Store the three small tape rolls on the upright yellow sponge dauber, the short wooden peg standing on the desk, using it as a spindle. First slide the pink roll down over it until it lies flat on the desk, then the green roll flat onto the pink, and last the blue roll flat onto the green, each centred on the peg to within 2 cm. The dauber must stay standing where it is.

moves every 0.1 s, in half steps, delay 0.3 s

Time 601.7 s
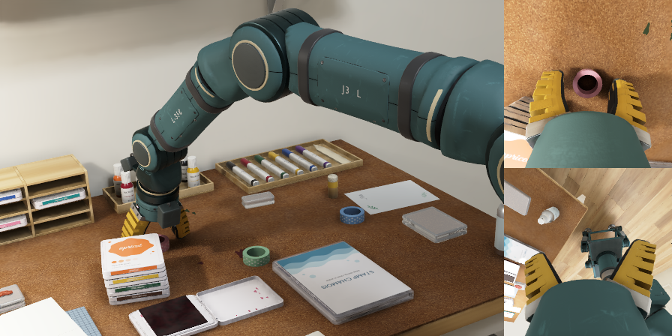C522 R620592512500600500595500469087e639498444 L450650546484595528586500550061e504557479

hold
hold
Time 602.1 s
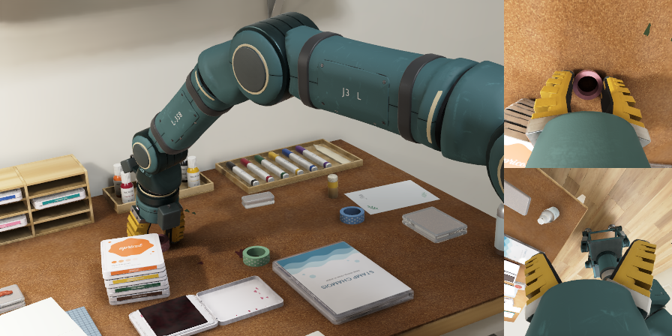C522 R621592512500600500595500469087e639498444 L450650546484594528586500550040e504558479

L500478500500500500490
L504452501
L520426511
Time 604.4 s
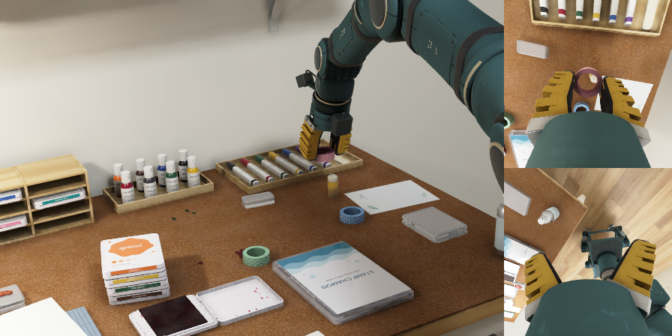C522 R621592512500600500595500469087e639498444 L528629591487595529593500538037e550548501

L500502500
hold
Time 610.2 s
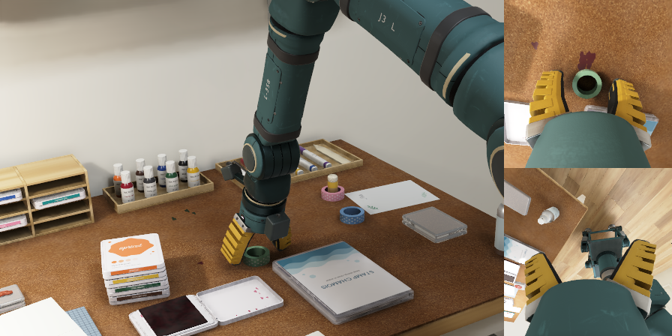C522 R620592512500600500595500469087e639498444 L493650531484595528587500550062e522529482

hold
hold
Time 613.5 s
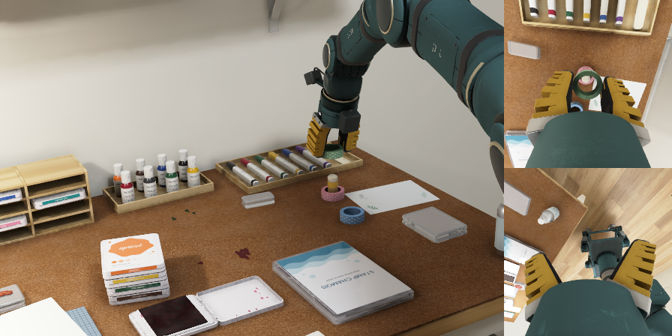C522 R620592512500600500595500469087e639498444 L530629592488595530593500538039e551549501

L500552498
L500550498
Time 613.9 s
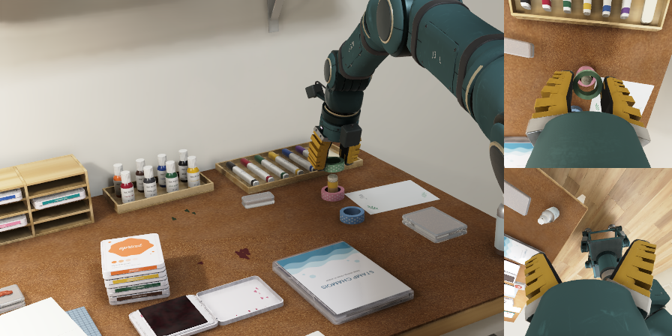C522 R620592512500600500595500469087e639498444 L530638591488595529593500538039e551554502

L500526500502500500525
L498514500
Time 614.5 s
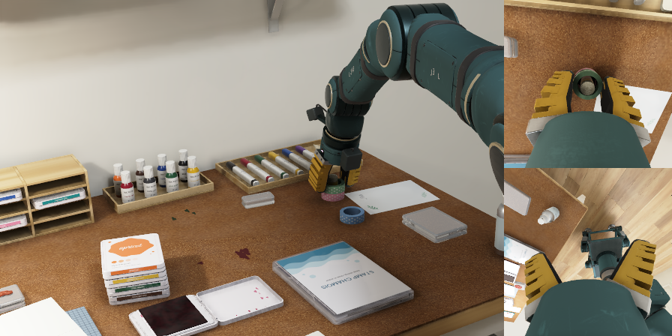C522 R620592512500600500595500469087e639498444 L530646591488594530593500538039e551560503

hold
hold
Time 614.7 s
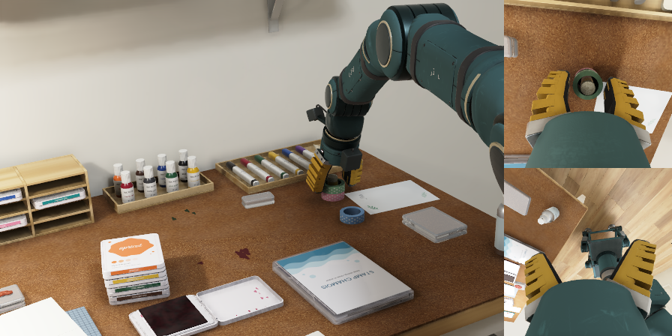C522 R620592512500600500595500469087e639498444 L530646591488595530593500538059e551560503

L500478500
L500456498
L506438483
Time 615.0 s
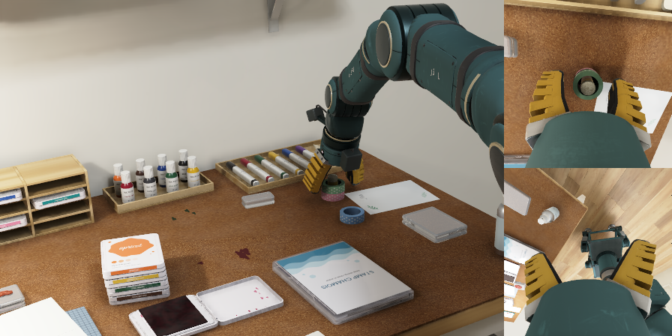C522 R620592512500600500595500469087e639498444 L530646591488594530593500538061e551560503

L512438462498500500500
L518464437
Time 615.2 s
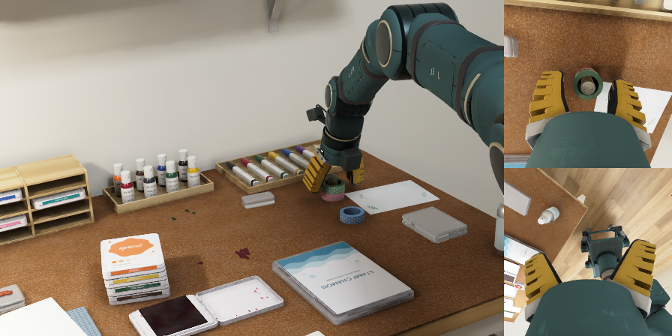C522 R620592513500600500595500469087e639498444 L530644591488594530593500538061e551556502

L522496415498500500500
L523516409496500499500
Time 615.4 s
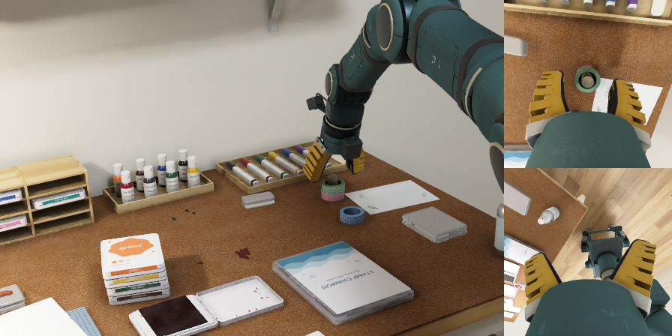C522 R620592512500600500595500469087e639498444 L531639589488594531593500538061e551552502

L523518419
L518514437
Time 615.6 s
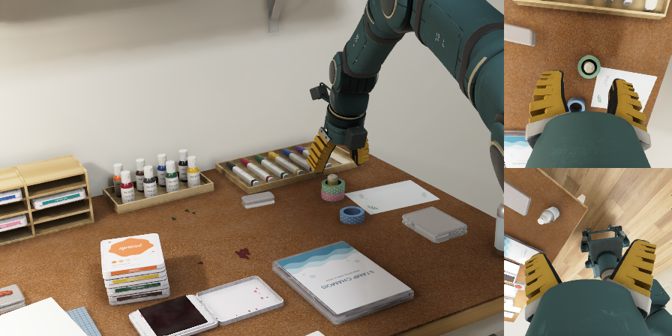C522 R620592512500600500595500469087e639498444 L533634581488595530593500537061e553537498

L510510459
L505506481
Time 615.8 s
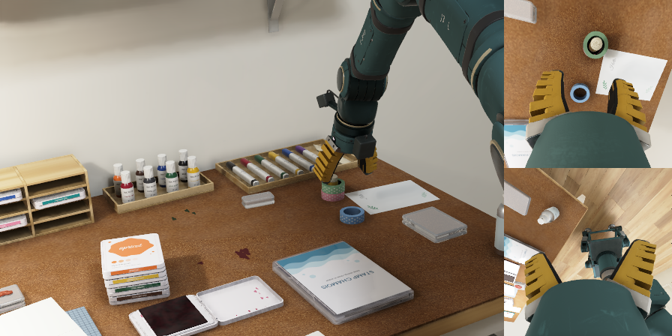C522 R620592512500600500595500469087e639498444 L535635574488595530593500537061e553533497

L501502494
hold
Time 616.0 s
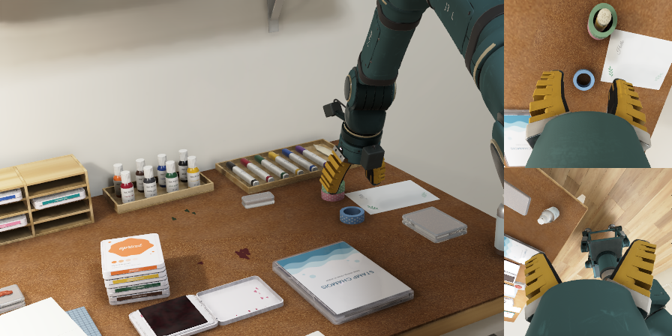C522 R620592512500600500595500469087e639498444 L537637567488595529593500537061e555529495

hold
hold
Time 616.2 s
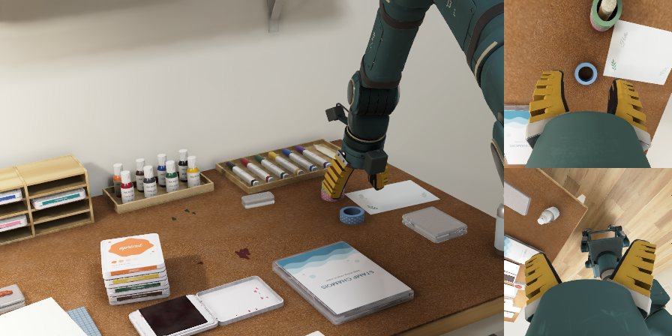C522 R620592512500600500595500469087e639498444 L538638564488595529593500538061e555528495

L497518503
L495536505
L495548505
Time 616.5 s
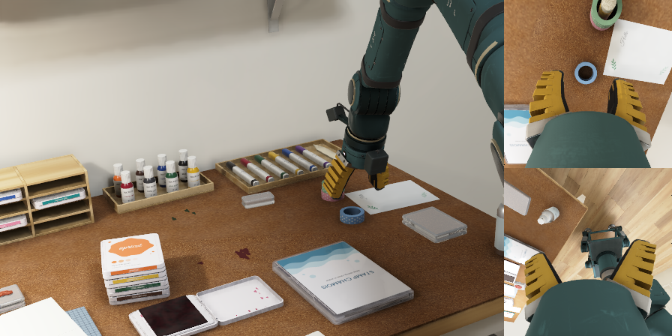C522 R620592512500600500595500469087e639498444 L538638564488595529593500538061e555528495

L494544507
L499536506
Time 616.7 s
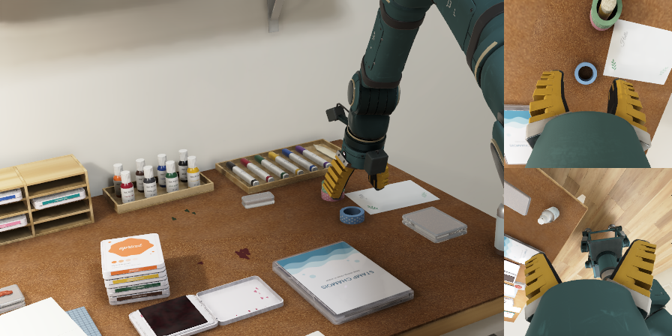C522 R621592512500600500595500469087e639498444 L537640564488595529593500537061e555531496

L499526504500500500467
L500516502
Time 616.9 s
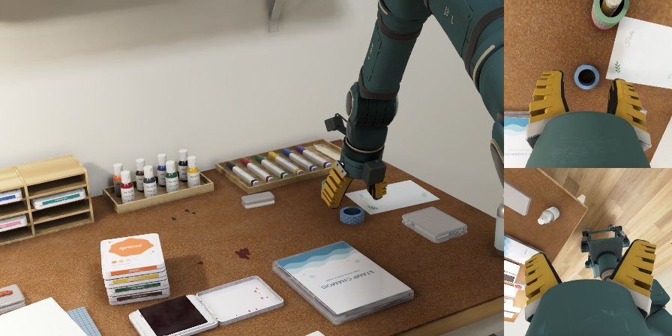C522 R620592513500600500595500469087e639498444 L537645565488595528593500537061e554535498

L500508502
hold
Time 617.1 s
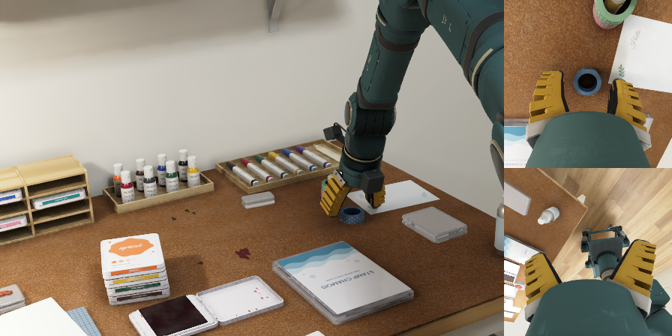C522 R620592512500600500595500469087e639498444 L537648566488595529593500537061e554538499

hold
hold
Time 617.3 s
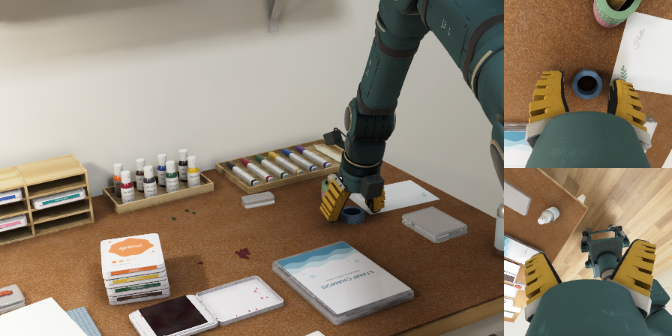C522 R620592512500600500595500469087e639498444 L536650566488595528593500537061e554538499

hold
L500480500
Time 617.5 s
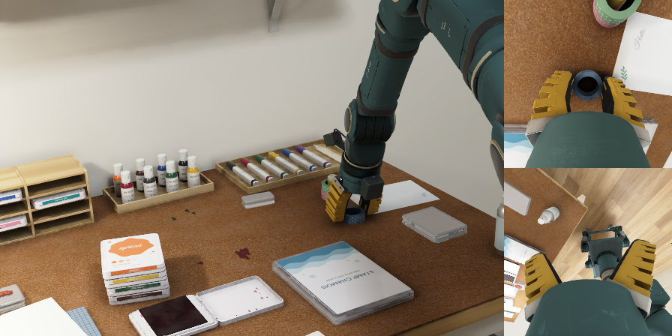C522 R620592512500600500595500469087e639498444 L537650566488595529593500537039e554539499

L500456502500500500490
L497428514
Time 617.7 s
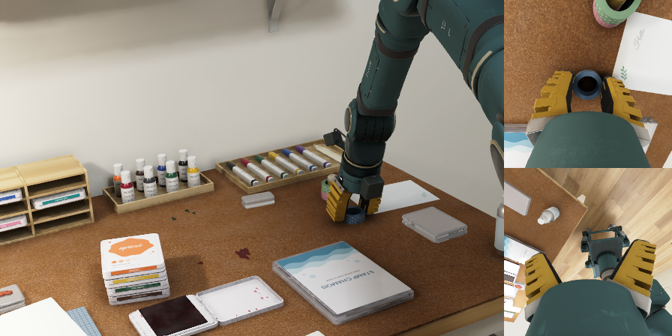C522 R620592512500600500595500469087e639498444 L537650566488595528593500537039e554538499

L491418527
L486426554
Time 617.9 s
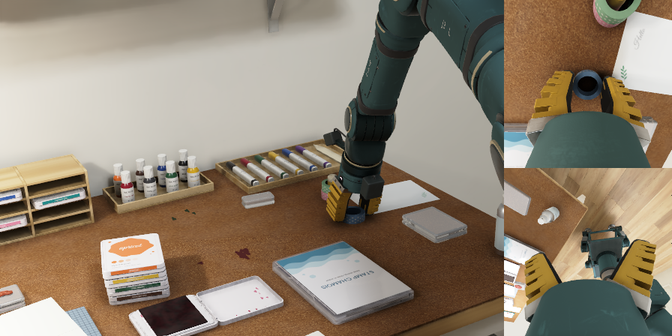C522 R620592513500600500595500469087e639498444 L537647566488595529593500537039e554535498

L482446578e482526508
L479470590
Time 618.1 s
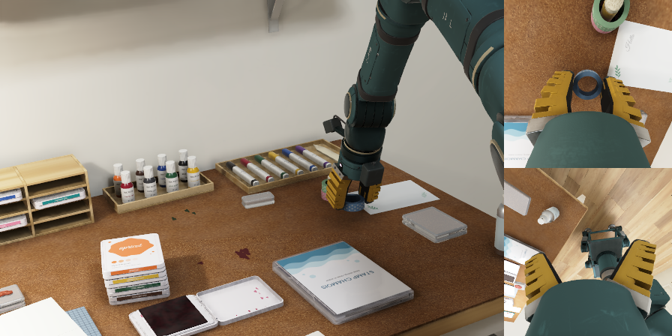C522 R620592512500600500595500469087e639498444 L536642567488595529593500537039e554533497

L476484587
L484494564
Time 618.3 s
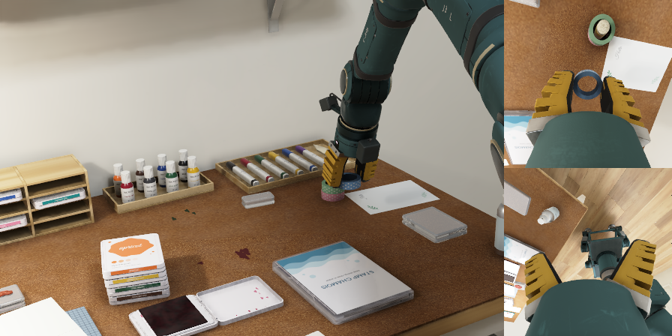C522 R620592512500600500595500469087e639498444 L535633572488595529593500537038e553531496

L490498541
L494498523
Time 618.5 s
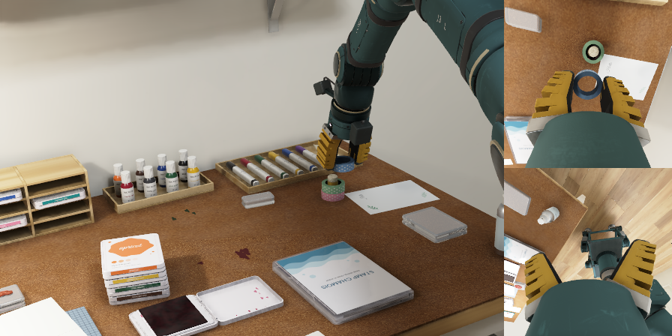C522 R621592512500600500595500469087e639498444 L533629581488595528593500538038e551536498

L497498512
hold
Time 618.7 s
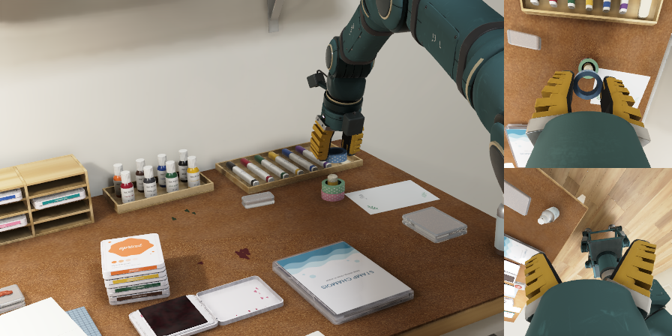C522 R620592513500600500595500469087e639498444 L531629589488595528593500538038e550545500

hold
hold
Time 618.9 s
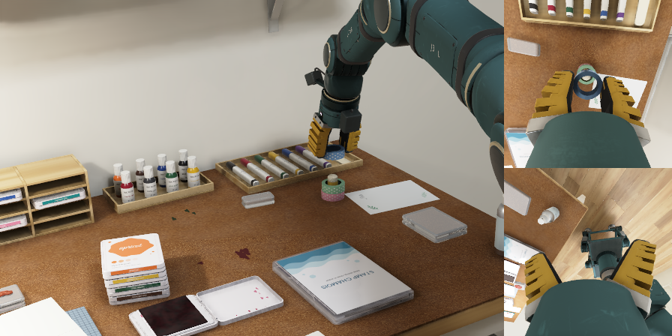C522 R620592512500600500595500469087e639498444 L530628592488595528593500538038e550549501

hold
hold
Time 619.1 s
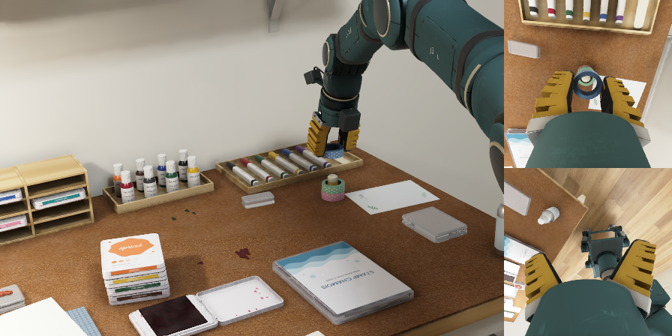C522 R620592512500600500595500469087e639498444 L530628592488595528593500538038e550549501

L500514498
L501530496
L501544496
L500546498
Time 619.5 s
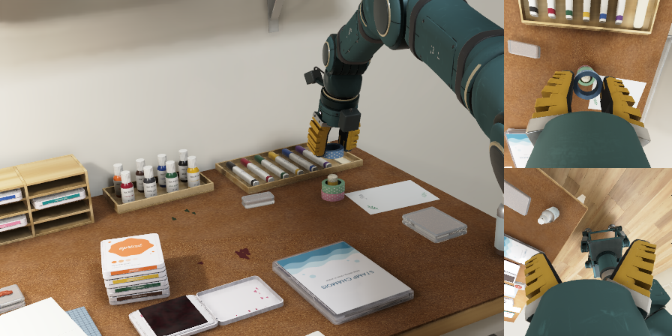C522 R620592512500600500595500469087e639498444 L530628592488595528593500537038e550549501

L500544500
L498536500
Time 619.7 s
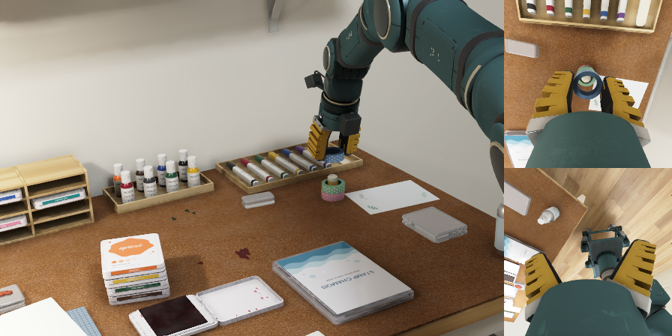C522 R620592512500600500595500469087e639498444 L530631591488595528593500537038e550551501

L500526500
L500518500500500500526
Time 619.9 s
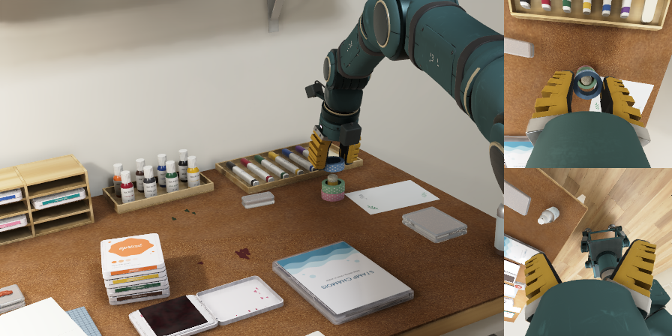C522 R620592512500600500595500469087e639498444 L530636591488595528593500537038e550554502

hold
hold
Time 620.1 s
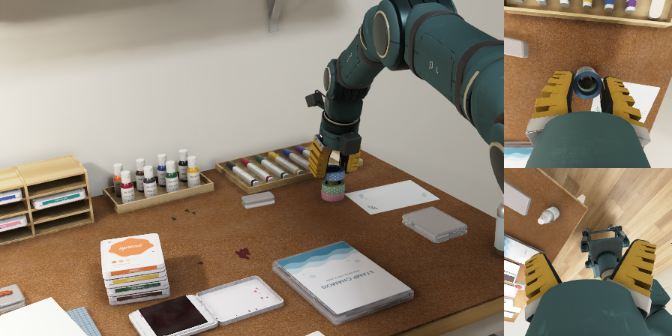C522 R620592512500600500595500469087e639498444 L530640591488595528593500538038e550557502

hold
hold
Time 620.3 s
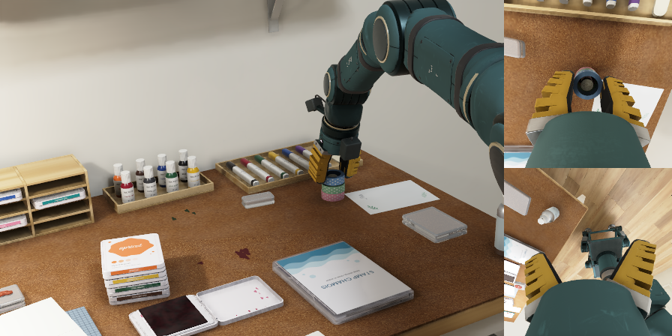C522 R620592512500600500595500469087e639498444 L530642591488595528593500537038e550559503

hold
hold
